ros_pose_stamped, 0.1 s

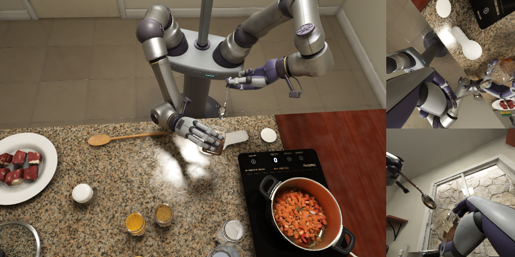R 655 163 200, 25 96 -11, 46 -2 89, 53, tips 17 14 137, 25 83 138, 5 85 138, -15 89 134. L 495 165 290, 26 -96 -13, 41 -1 91, 0, tips 16 -45 136, 23 -59 137, 5 -58 137, -11 -28 71. Camera 1029 119 945, -47 -5 -88, -21 98 6
right_pose: {position: {x: 0.6552, y: 0.1629, z: 0.1996}, orientation: {x: -0.265, y: -0.695, z: -0.664, w: 0.070}}
right_gripper: {position: 0.0533}
right_thumb: {thumb_x: 0.0166, thumb_y: 0.0144, thumb_z: 0.1369}
right_index: {index_x: 0.0254, index_y: 0.0833, index_z: 0.1378}
right_middle: {middle_x: 0.0055, middle_y: 0.0852, middle_z: 0.1379}
right_ring: {ring_x: -0.0152, ring_y: 0.0888, ring_z: 0.1338}
left_pose: {position: {x: 0.4950, y: 0.1647, z: 0.2901}, orientation: {x: 0.710, y: 0.246, z: -0.048, w: 0.659}}
left_gripper: {position: 0.0000}
left_thumb: {thumb_x: 0.0162, thumb_y: -0.0453, thumb_z: 0.1365}
left_index: {index_x: 0.0231, index_y: -0.0588, index_z: 0.1370}
left_middle: {middle_x: 0.0055, middle_y: -0.0583, middle_z: 0.1371}
left_ring: {ring_x: -0.0110, ring_y: -0.0276, ring_z: 0.0706}

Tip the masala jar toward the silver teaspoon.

right_pose: {position: {x: 0.6552, y: 0.1629, z: 0.1998}, orientation: {x: -0.265, y: -0.696, z: -0.664, w: 0.070}}
right_gripper: {position: 0.0383}
right_thumb: {thumb_x: 0.0177, thumb_y: 0.0315, thumb_z: 0.1349}
right_index: {index_x: 0.0245, index_y: 0.0734, index_z: 0.1363}
right_middle: {middle_x: 0.0055, middle_y: 0.0791, middle_z: 0.1361}
right_ring: {ring_x: -0.0153, ring_y: 0.0882, ring_z: 0.1336}
left_pose: {position: {x: 0.5022, y: 0.1641, z: 0.2849}, orientation: {x: 0.710, y: 0.250, z: -0.052, w: 0.656}}
left_thumb: {thumb_x: 0.0160, thumb_y: -0.0581, thumb_z: 0.1320}
left_index: {index_x: 0.0221, index_y: -0.0504, index_z: 0.1337}
left_middle: {middle_x: 0.0055, middle_y: -0.0535, middle_z: 0.1347}
left_ring: {ring_x: -0.0109, ring_y: -0.0276, ring_z: 0.0709}
